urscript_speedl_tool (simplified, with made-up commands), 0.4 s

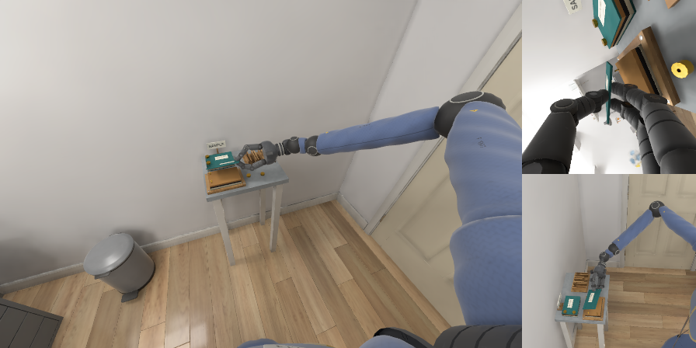R -99 479 659, -96 21 -15, 26 85 -45, 0, tips 0 -10 177, 15 10 178, -15 10 178. Base. Camera 588, 0 65 76, 100 0 0

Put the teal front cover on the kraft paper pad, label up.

speedl(in_tool([0.009, 0.012, 0.035, -0.20, -0.32, -1.21]), a=5)
rq_move(255)
set_thumb([0.000, 0.000, 0.000])
set_index([0.000, 0.000, 0.000])
set_middle([0.000, 0.000, 0.000])
set_base([0.000, 0.000, 0.000])
